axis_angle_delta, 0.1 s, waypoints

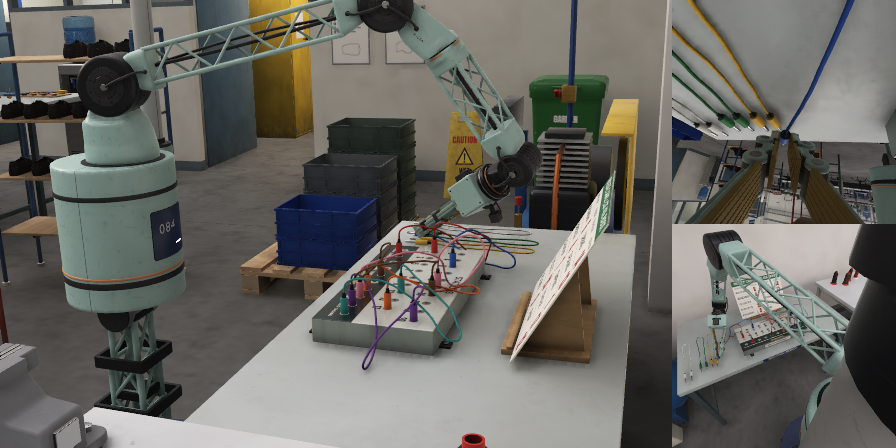R 674 364 58, -75 32 -58, -38 -92 -2, 14. Base. Camera 1190 -1620 633, -35 90 -26, 94 35 -4

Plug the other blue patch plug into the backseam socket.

position: -0.4 0.2 5.0; rotation: -0.24 -0.96 0.11 11.2; gripper: 0.0
base: 0.0 0.0 0.0
